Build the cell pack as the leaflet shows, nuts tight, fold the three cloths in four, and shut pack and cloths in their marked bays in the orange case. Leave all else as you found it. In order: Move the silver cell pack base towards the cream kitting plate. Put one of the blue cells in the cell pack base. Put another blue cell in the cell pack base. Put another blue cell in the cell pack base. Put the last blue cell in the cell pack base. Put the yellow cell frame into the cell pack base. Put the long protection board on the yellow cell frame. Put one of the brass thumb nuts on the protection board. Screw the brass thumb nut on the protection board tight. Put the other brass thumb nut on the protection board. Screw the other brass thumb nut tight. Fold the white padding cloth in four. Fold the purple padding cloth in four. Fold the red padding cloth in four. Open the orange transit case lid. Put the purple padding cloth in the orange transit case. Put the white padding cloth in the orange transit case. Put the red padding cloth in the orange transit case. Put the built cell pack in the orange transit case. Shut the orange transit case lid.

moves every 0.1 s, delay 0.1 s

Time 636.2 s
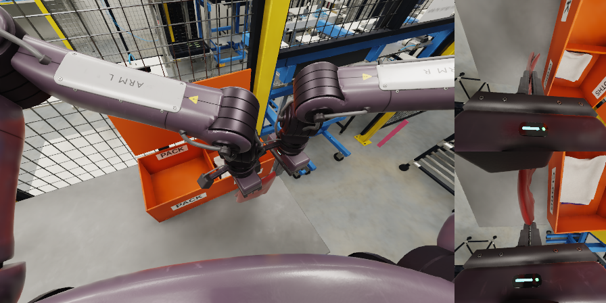C553 R541615316501600501457500590002e605523291 L515615304512599506457500591006e436522299 E494553

hold
hold
hold
hold
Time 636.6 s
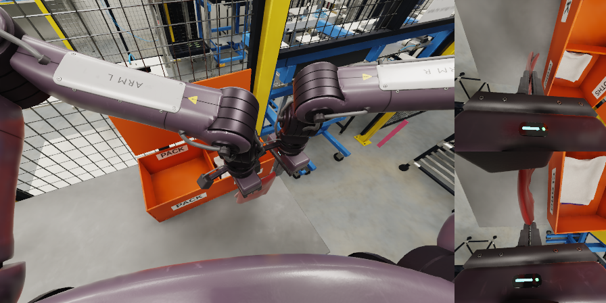C553 R541615316501600501457500590002e606523291 L515615304512599506457500591006e436522299 E494553

hold
hold
hold
hold
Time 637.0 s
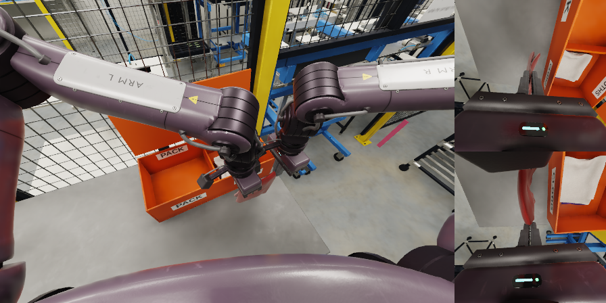C553 R541615316501600501457500591002e606523291 L514615304512599506457500591006e436522299 E494553

hold
R498499501 L498500501
R497499504 L497500504
R495500509 L495499509
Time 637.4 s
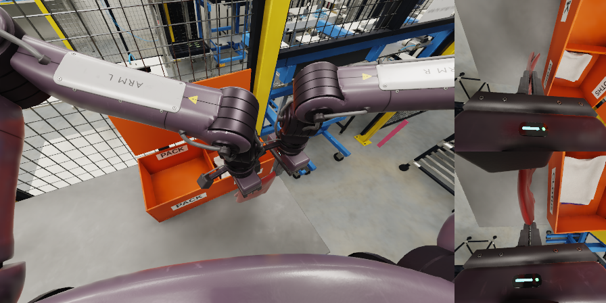C553 R541615317501600501457500591002e605523292 L514615305512599506458500591006e435523299 E494553

R493500513 L493499513
R491499516500501500500 L491500516
R490499518 L491500518500501500500
R490500519 L491500518500501499500
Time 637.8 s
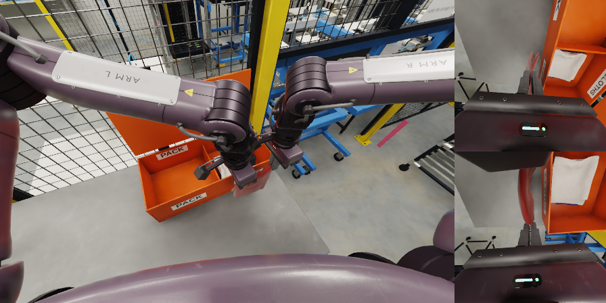C553 R539615323501600501458500591002e602523295 L512615310512599506457500591006e433523299 E494553

R491501518499500499500 L491501518
R490502518 L490502518499500499500
R490503518498500499500 L490503518498500499500
R491504517498500499500e479499512 L490504518498500499500e497502500
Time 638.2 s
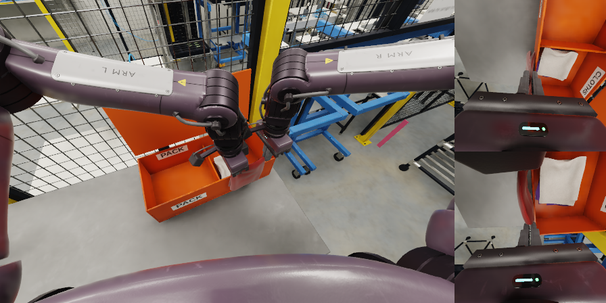C553 R535616331502600499458502591002e595523299 L508616319514599504458502591006e430524298 E494553

R492506516498500499500 L491505517498500499500
R493508513499500499500 L492507514
R494510511499500499500 L494510511499500499500
R495512509499500499500 L495512509499500499500
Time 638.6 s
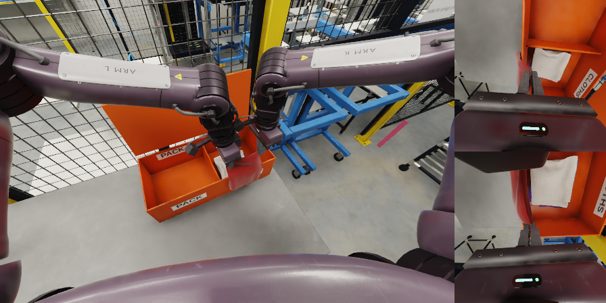C553 R531619339504600496458505591002e587523304 L505619326515599501458505591006e429526298 E494553

R495513507 L495513508499500499500
R495514507499500500500 L495514507499500499500
R496514507 L496514506499499500500
R496514506 L496514506499500500500
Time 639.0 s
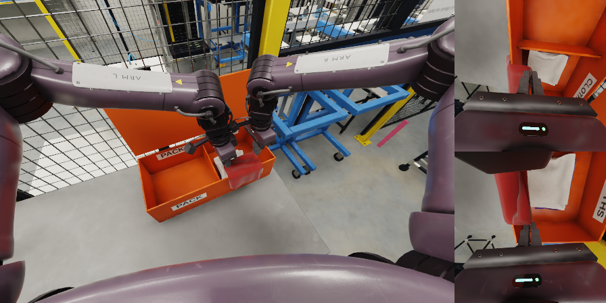C553 R529626343505600493458508591002e581528308 L502626331516599499458508591006e429531300 E494553

R497514505500500499500 L497514505
R497514504 L497514505
R497513504 L497514504
R497512505 L496513505
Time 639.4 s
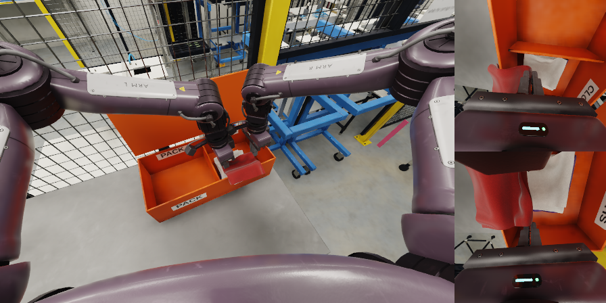C553 R528632346506600493458509591002e578531310 L501632334516599498459509591006e430534301 E494553

R496512505 L496512505e504506502
R496511506 L496510506e505504502
R496508507501500501500 L496508507501500500500
R495506508 L495507509
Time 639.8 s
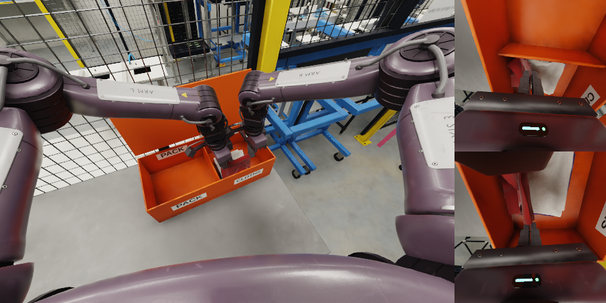C553 R526638349505600493458508591002e574535312 L500638337516599498459508591006e431537302 E494553

R495505510502500501500 L495506509501500500500
R495504510 L494505510502500501500
R495505509502500500500 L494505509
R494505509 L495504509502499501500
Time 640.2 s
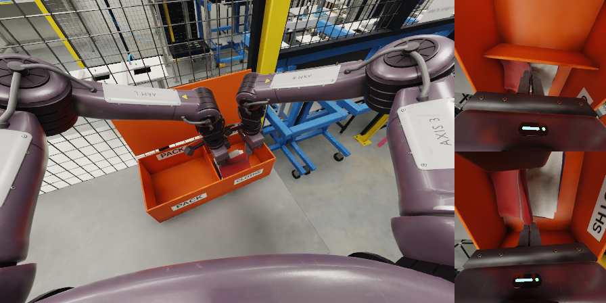C553 R524641354504600495458506591002e571537313 L498641342515599500459506591006e432539302 E494553

R495504509502500501500 L495504509
R495504508502500501500 L495505509502500501500
R496505508502500501500 L495505508
R496505508502500501500 L495505508502500500500
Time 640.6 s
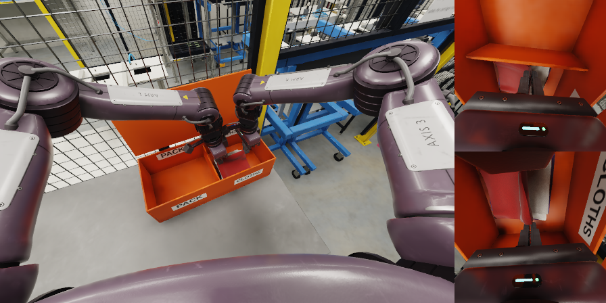C553 R522643358503600497458504591002e569539314 L496643346514599502458504591006e433540303 E494553

R495504508502500501500 L495504507502500500500
R495504507e489502501 L496504507502500501500
R497503505501500500500e491502501 L497503506502500501500
R498501503 L498502504
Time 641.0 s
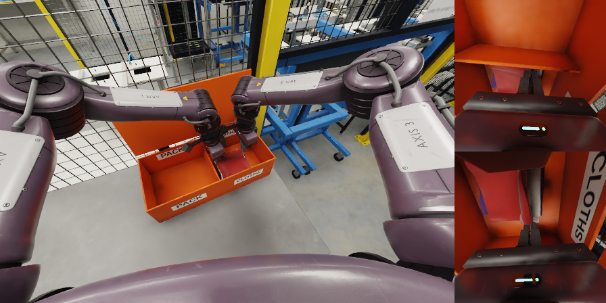C553 R521645362502600500458501591002e566540314 L494645350513599505458501591006e433541303 E494553

R498501501501500501500 L498501502
hold
hold
L500499499
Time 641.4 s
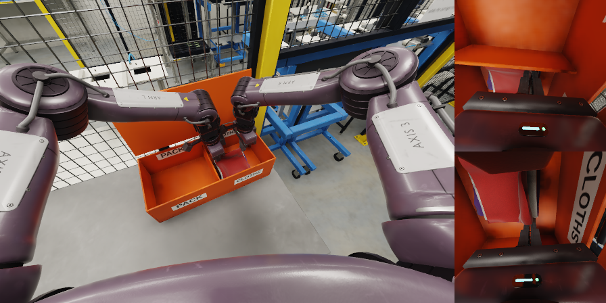C553 R520646363501600501458500591002e565541314 L493646351513599505458500591006e434542303 E494553

hold
hold
R500500499503500501500 L499500499503500502500
R500500499505500502510 L499500499506500503500
R500500499506500503505 L500500498507500503500
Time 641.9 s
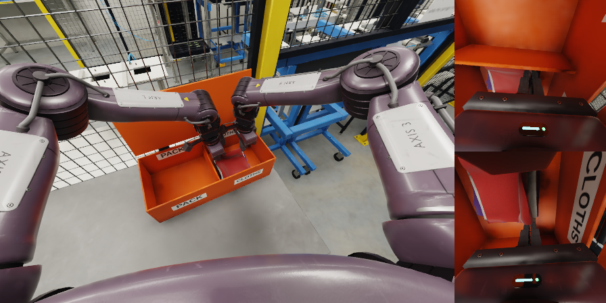C553 R520646363501600503458498591002e567541314 L493646351512599507458498591006e434541303 E494553

R500500499506500503509 L500500499506500502505
hold
hold
R499499499500500500497
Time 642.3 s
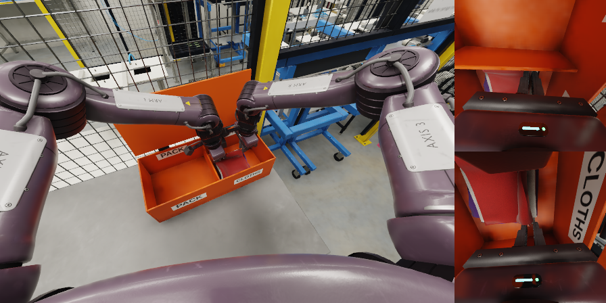C553 R520647364497599510459490590010e571540314 L493647351509598515458490590011e433541303 E494553

R500499499500500500513 L499499499500500500507
hold
R500499498
hold
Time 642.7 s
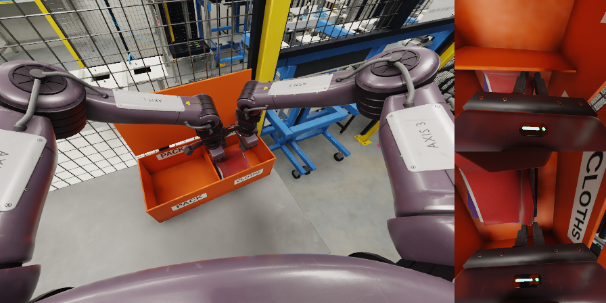C553 R520647364497599510459490590009e572540313 L493647351509599515458490590018e434541303 E494553

hold
hold
R500499499501500500505 L500499499501500500505
R499498500 L499499500
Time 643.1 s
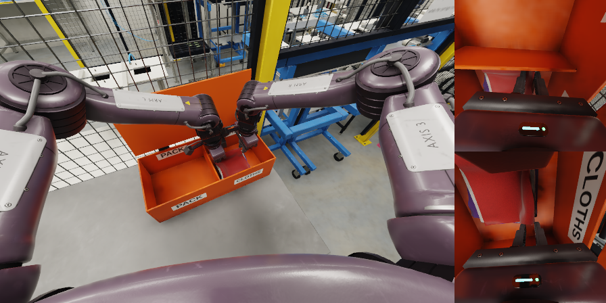C553 R520647363497599510459490590018e572540314 L493647351509599515458490590018e434541303 E494553

R499497501501500500500 L498497501501500501500e504497500
R498495503502500501500 L497496503502500502500e505496500
R497494504503500502500 L498494504503500501500e503497500
R497493505503500502500 L497493505503500501500
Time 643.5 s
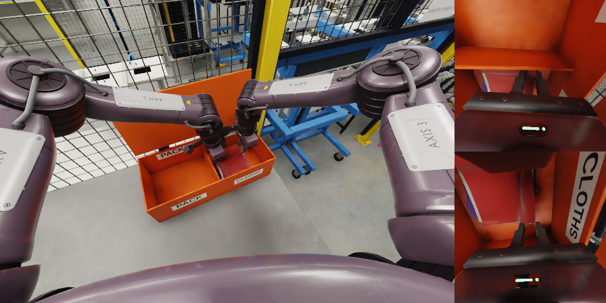C553 R519645365496599513459487590023e573540313 L492645353507598518459487590023e434539303 E494553

R497492505503500501503 L497492504503500501500
R498488502 L498489502
R499485499499500499504 L499485499499500500503
R501483496498500499500 L500482497498500499500
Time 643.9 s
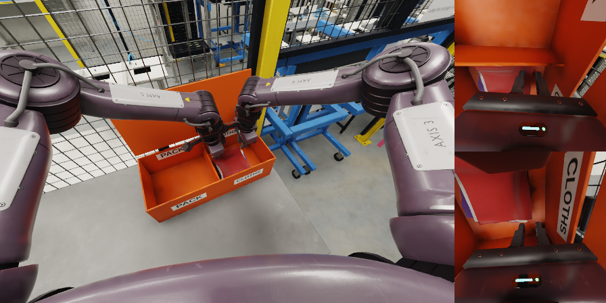C553 R518642367495599516459483590023e573538313 L492642355506598521459484590023e434537302 E494553

R502481495497500499500 L502481495497500498504
R503479492496500498500 L503480492496500498500
R504478489495500497500 L504478489495500498500
R504476488495500497500e494485497 L504476488495500498500
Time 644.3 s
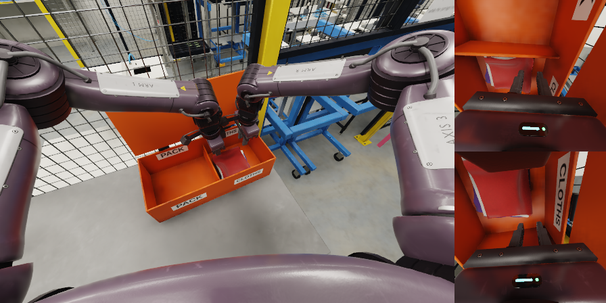C553 R519633364497599510459490590027e573533312 L493633352509598515459490590027e431532301 E494553

R505476488495500498500 L504476488495500498500
R505474488496500498500 L505474488496500498500e500487496
R505472487497500498500 L505472487497500499500e500485495
R506470487498500499500 L505470487498500499500e500486495
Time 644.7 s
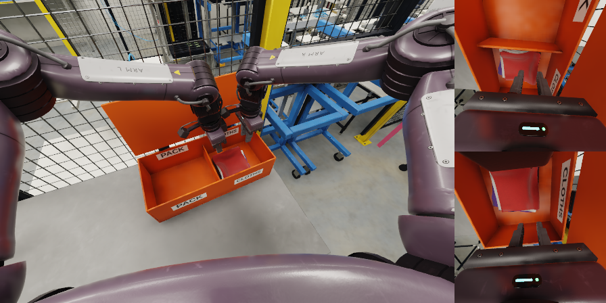C553 R521623360500600504458496591027e574527310 L495623348511599509458496591027e430528299 E494553

R506470487498500499500 L505471488498500499500e500487495
R504475489 L504476490
R502483493499500499500 L503483492499500500500
R501491496 L501491495
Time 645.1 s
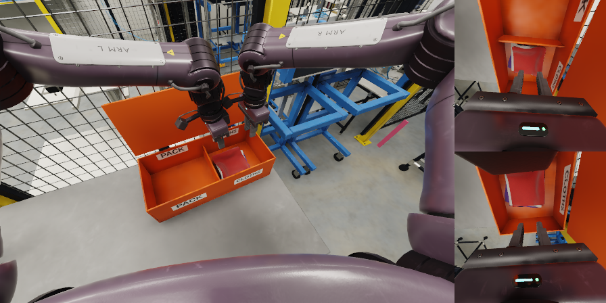C553 R523611356501600502458499591027e577521307 L497612344512599507458499591027e429521297 E494553

L500497498499500500500
R500500499
hold
hold
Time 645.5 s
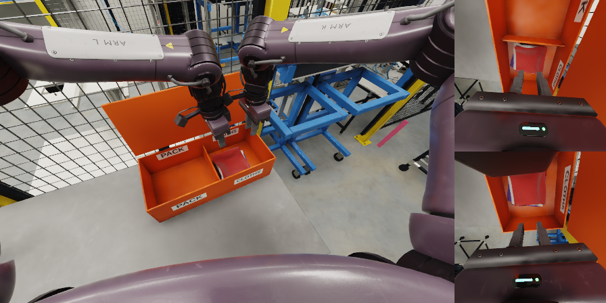C553 R524609355502600501458500591027e577520306 L497609343512599506458500591027e429520296 E494553

hold
R500499498
hold
hold
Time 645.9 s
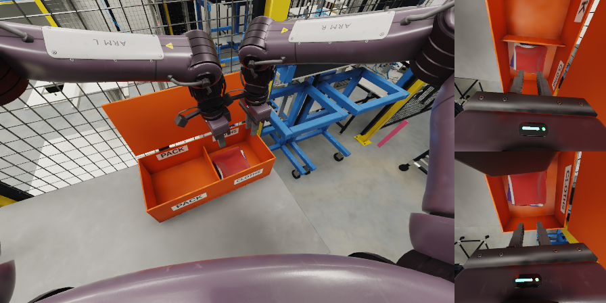C553 R524609355502600501458500591027e577520306 L497609343512599506458500591027e429520296 E494553

R501503499500502500509 L493500496500501500503
R503508500501504499529 L485500492500503501509
R504514501502507498500 L474499488500505502500
R504519502503510498540 L465500483499506502514
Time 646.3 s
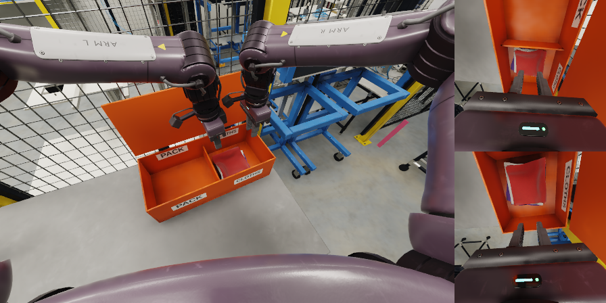C553 R525612355503600502462499593030e577521306 L493609341511599505461500592032e426520295 E494553

R504521503503511497537 L459501481499507503500e472495486
R504520503502510497528 L458501480499508503506e474494484
R504514502502507498500 L459500480499508503500e474496483
R503508500502505499500 L459501480499507503506e474498482
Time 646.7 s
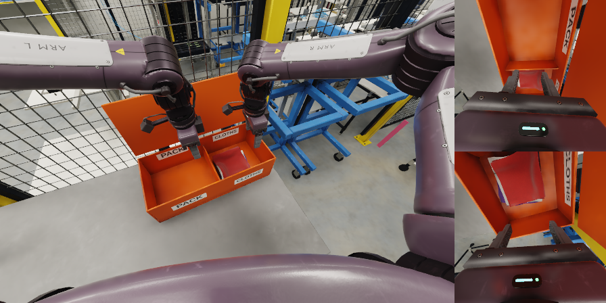C553 R528621357508600505478497597080e576526309 L473610332507600503473499596047e411517287 E494553

R501503499 L459501481499507504500
L459500481499508504505
L460500481499508503500
L463501482499507503500
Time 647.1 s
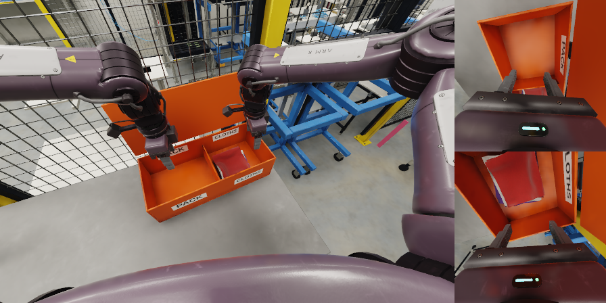C553 R528622357508600505480496598080e576527309 L457610325503600501483499599058e402517280 E494553

L472500487499505502500e488499486
L482500491499503502500
L493500495
L499499498500500501503
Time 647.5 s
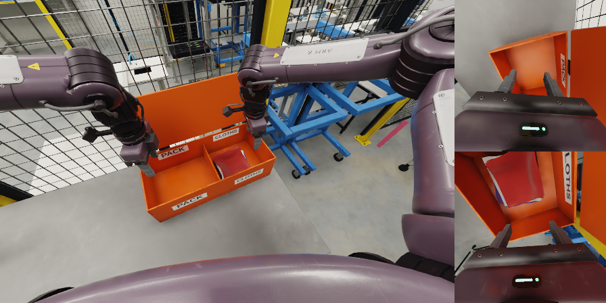C553 R528622357508600505480496598080e576527310 L446611320500600500490500600058e394517272 E494553

hold
hold
hold
hold
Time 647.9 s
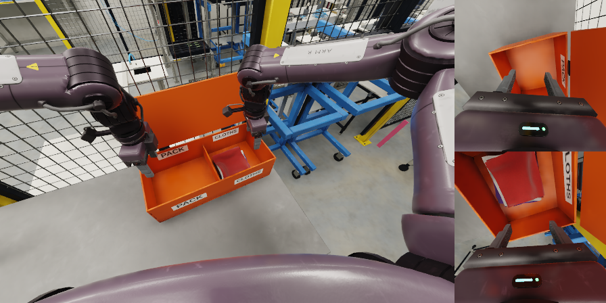C553 R528622357508600505480496598080e576527309 L446611320500600500490500599061e394517272 E494553

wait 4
R502499499 L502500499
hold
L501499499
hold
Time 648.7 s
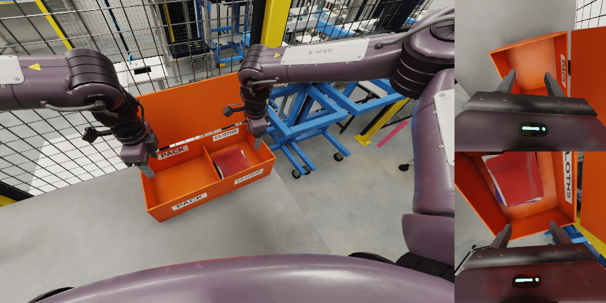C553 R528622357508600505480496598080e576527309 L446611320500600500490500599061e395517272 E494553

hold
R500502499
R500505499
R501509499
R501513499
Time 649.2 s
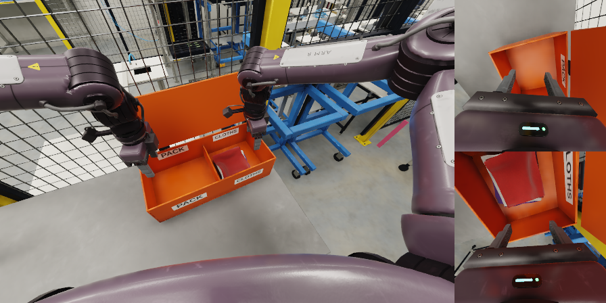C553 R528624358508600505480496598080e576528310 L446611320500600500490500599061e395517272 E494553

R501517498
R500518498
R501519498
R501520499
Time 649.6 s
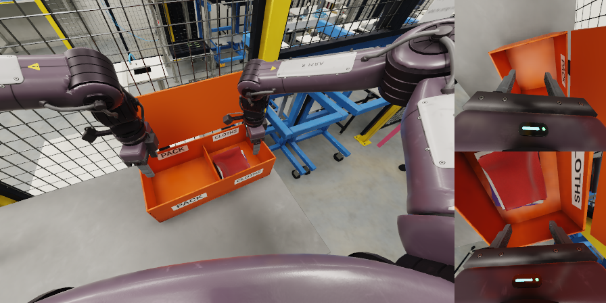C553 R528632357508600505480496598080e576531311 L446611320500600500490500599061e395517272 E494553

R501520499
R500519499e494508503
R500517498
R501515498
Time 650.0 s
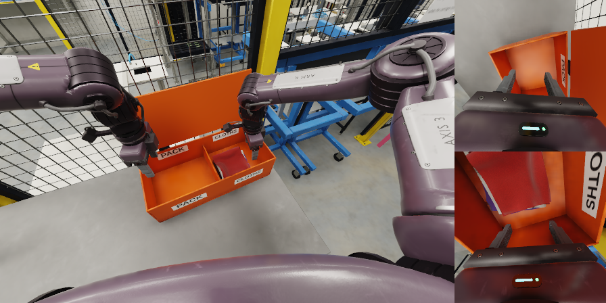C553 R528641357508600505480497598080e574536312 L446611320500600500490500599061e394517272 E494553

R501514499
R501512499
R500510498
R500510498
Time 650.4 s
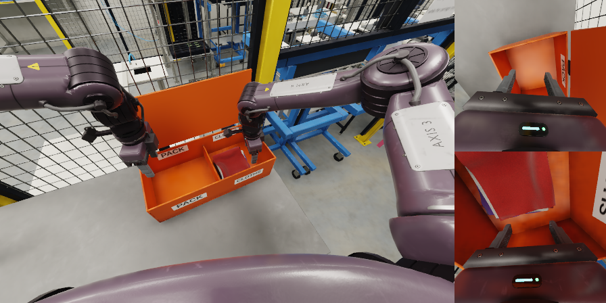C553 R528647357508600505480496598080e573539313 L446611320500600500490500599061e395517272 E494553

R501509499
R501509499
R501508499
R501507499
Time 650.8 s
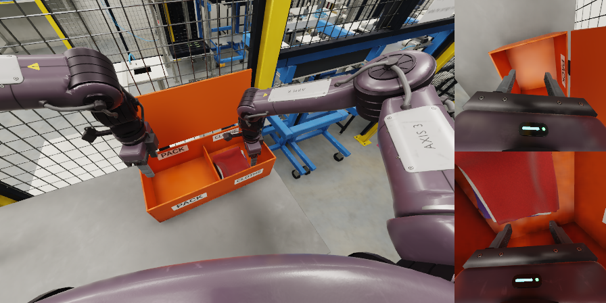C553 R528651357508600505480497598080e572542314 L446611320500600500490500599061e395517272 E494553

R500505498
R500503498
hold
hold
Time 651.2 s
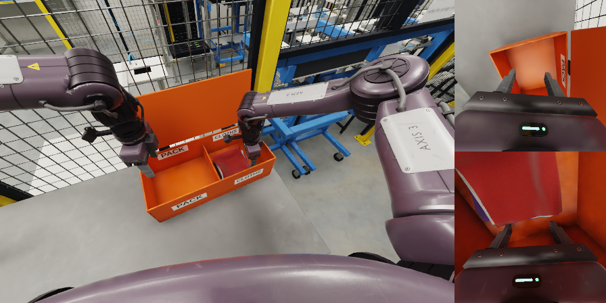C553 R528653357508600505480496598080e572544314 L446611320500600500490500599061e395517272 E494553

hold
R499500498
R498501497
R498503497
R499504498
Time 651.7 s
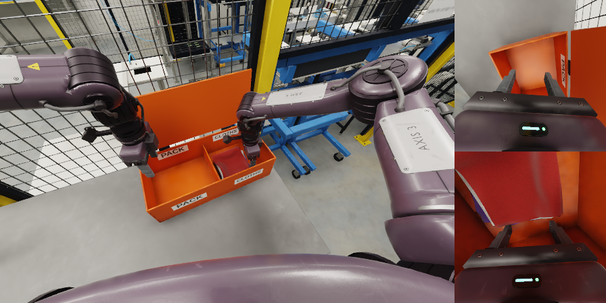C553 R527654356508600505480496598080e571544314 L446611320500600500490500599061e395517272 E494553

R500505498
R500504498
R500503498
hold
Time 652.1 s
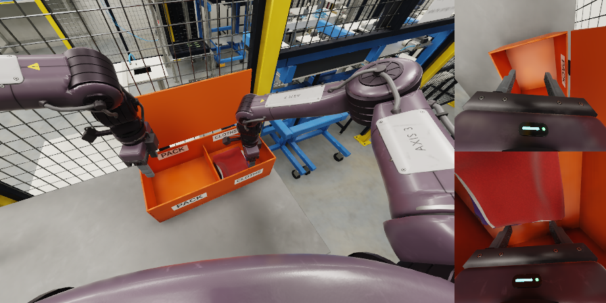C553 R527655356508600505480497598080e571545315 L446611320500600500490500599061e395517272 E494553

hold
R501503498
R502503496
R502502495
R503502494
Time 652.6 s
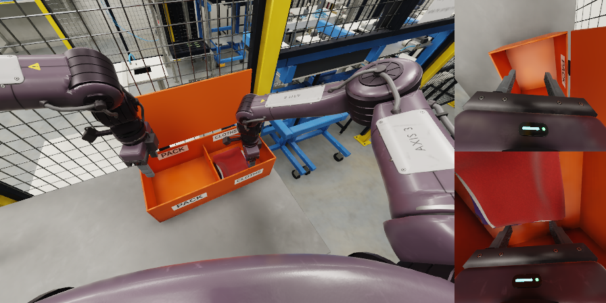C553 R527655356508600505480497598079e571545315 L446611320500600500490500599061e395517272 E494553

R503502494
R503502494
R503503494
R503503495
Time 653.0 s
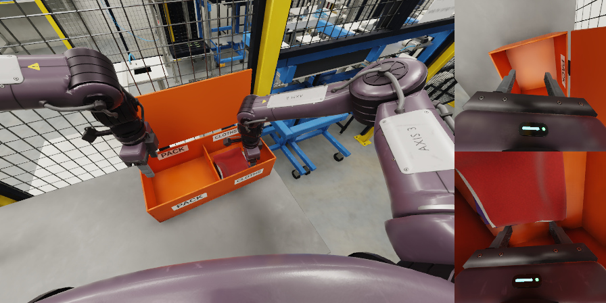C553 R528655355508600505480496598079e573545314 L446611320500600500490500599061e395517272 E494553

R503503495
hold
hold
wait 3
R503502495
